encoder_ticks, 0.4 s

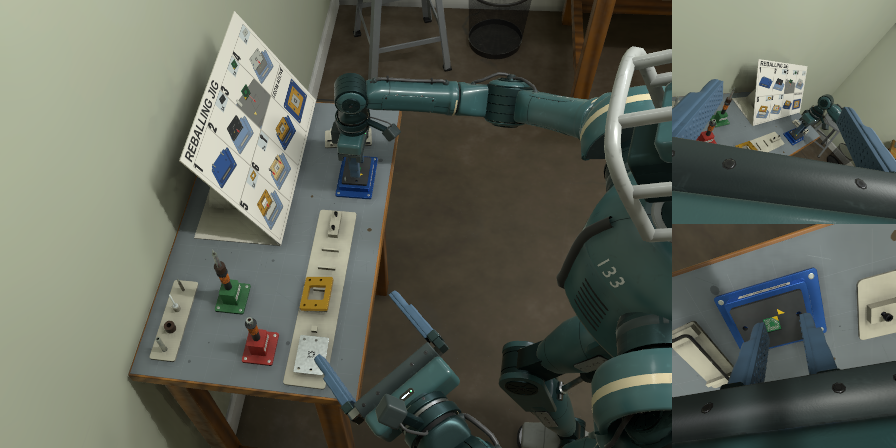R joints 48 41 -34 69 54 -99 12, 538 -387 60, 0 2 -100, 5 100 2, 31. L joints 35 29 16 134 -101 80 16, 425 190 446, 66 -75 -7, -70 -65 30, 110. Torso joints 405. Base. Camera 325 569 1240, 16 -55 -82, -98 -16 -9
2596,2516,1656,2831,2659,924,2188,31,2442,2382,2227,3569,903,2958,2234,110,405,0,0,2048

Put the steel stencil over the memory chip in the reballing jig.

2590,2423,1676,2880,2663,894,2506,67,2442,2382,2227,3569,903,2958,2233,110,405,0,0,2048
